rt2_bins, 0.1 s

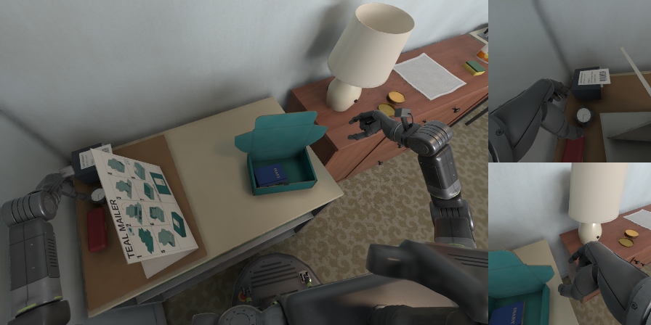R 506 -256 1041, 30 57 -77, 88 -47 0, 34, tips 15 13 124, 15 80 126, 6 44 74, -10 40 66, -22 39 59. L 496 661 957, 24 -18 -95, -74 -67 -6, 76, tips 15 -1 125, 21 -93 126, 4 -93 125, -13 -93 122, -27 -94 107. Base. Camera 121 223 1629, 48 -13 -87, -20 -98 4

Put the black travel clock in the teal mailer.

0 128 128 128 128 128 128 166 128 128 128 128 128 128 128 128 128 128 128 128 128 128 128 134 130 112 124 126 141 52 128 128 128 128 128 128 128 128 128 128 128 128 128 128 128 128 128 128
